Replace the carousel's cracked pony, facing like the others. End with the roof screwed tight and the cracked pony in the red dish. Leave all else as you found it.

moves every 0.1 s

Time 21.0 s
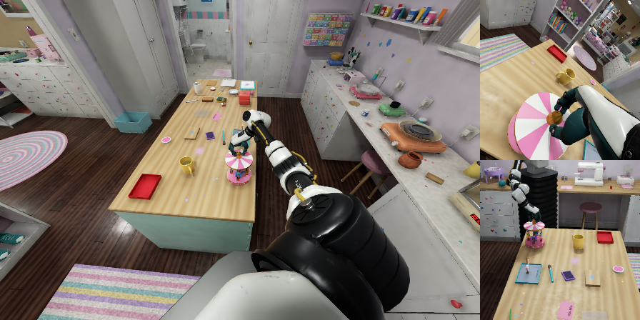C547 R498652403501600500401501510029t516524624i524567625m506568625r490542556l478542551e543604327 E456547

R500501497500543501500t499500500i500503500r500500504
R499500498500543501500m500502500r500499507l501498505
R498501499500544500500l501499504
R498501499500545500500r500500503l501498504
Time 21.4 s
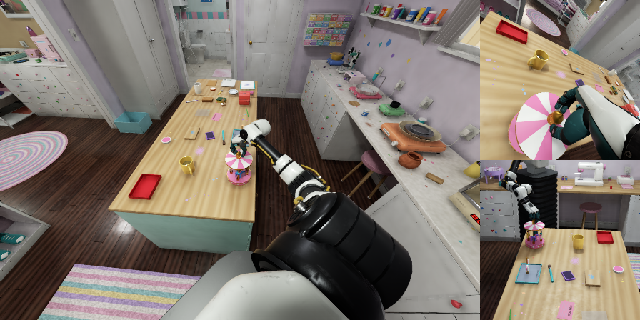C547 R498652403500600499425501566032t515523624i524570625m506570625r490541562l479540555e553611318 E456547

R499501499501547500500r500500502l500500504
R500501500501551500500r500500502l500500504
R500501499500555499500l500500502
R500501499499557499500r500500502
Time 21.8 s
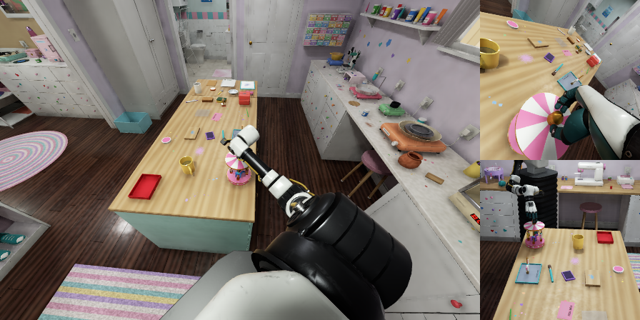C547 R498652403499600500476500597032t515523624i524570625m506570625r490541565l478539559e542620311 E456547

R499501499500557499500r500499501l501500500
R499502499500557499500
R499501499499557499500
R499501498499557499500
